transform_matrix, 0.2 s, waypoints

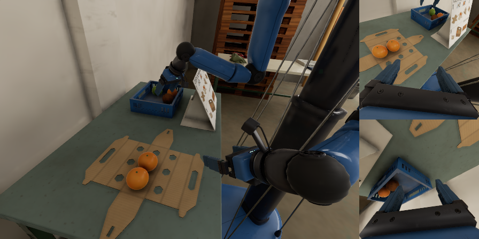R 403 -379 201, 24 -42 -88, 91 41 5, 82. L 372 86 197, 7 -81 -58, -100 -9 0, 94. Base. Camera 622 340 521, -33 -77 -54, -93 35 7
right matrix: -0.342 0.909 0.238 0.403 0.809 0.414 -0.417 -0.379 -0.478 0.050 -0.877 0.201; gripper: 0.082
left matrix: 0.047 -0.996 0.073 0.372 -0.574 -0.087 -0.814 0.086 0.817 -0.003 -0.576 0.197; gripper: 0.094
base: 0.000 0.000 0.000

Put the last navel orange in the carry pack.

right matrix: -0.144 0.975 0.170 0.376 0.875 0.206 -0.439 -0.437 -0.463 0.085 -0.882 0.201
left matrix: 0.048 -0.996 0.072 0.372 -0.575 -0.087 -0.814 0.086 0.817 -0.003 -0.577 0.197
